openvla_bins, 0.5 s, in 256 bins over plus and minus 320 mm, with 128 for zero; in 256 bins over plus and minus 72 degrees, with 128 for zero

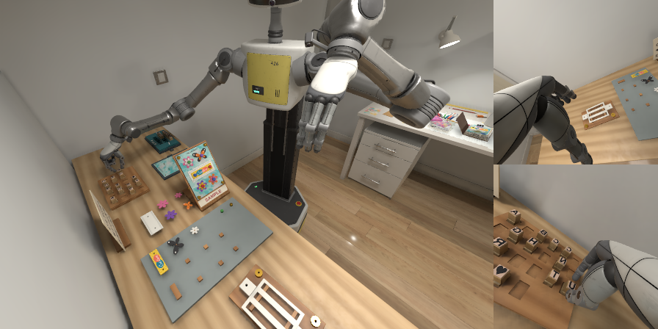R -670 19 1068, 5 77 63, -76 44 -48, 10, tips 16 32 134, 16 69 136, 7 47 80, -11 43 72. L 151 -77 464, 4 78 63, 52 -55 65, 104, tips 9 10 133, 25 -112 135, 7 -113 135, -11 -113 131. Base. Camera 712, -4 -78 -63

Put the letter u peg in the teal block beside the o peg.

128 131 130 128 128 128 0 128 131 128 129 125 127 128 128 128 128 128 128 128 128 128 128 128 128 255 128 128 128 128 128 128 128 128 128 128 128 128 128 128 128
